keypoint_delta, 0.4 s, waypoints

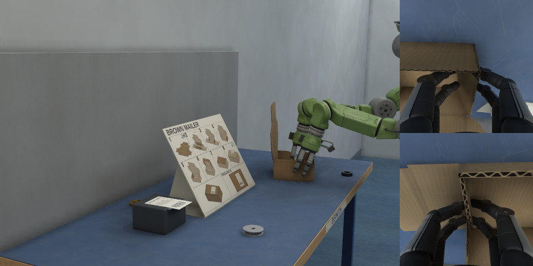R 414 493 2096, -20 98 5, -22 0 -98, 0, tips 18 0 142, 18 14 142, -18 8 145, -18 -6 143. L 394 465 1886, -33 94 8, -23 0 -97, 27, tips 18 21 147, 18 -22 147, -18 -21 146, -18 21 147. Base. Camera 1350, 0 17 99, 100 0 0

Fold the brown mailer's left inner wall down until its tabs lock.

R501511499500500501500500501t500510495i500490497m500490496r500510495 L499507499502499503500499494t500498500i500502500m500505500r500499499 B500500500
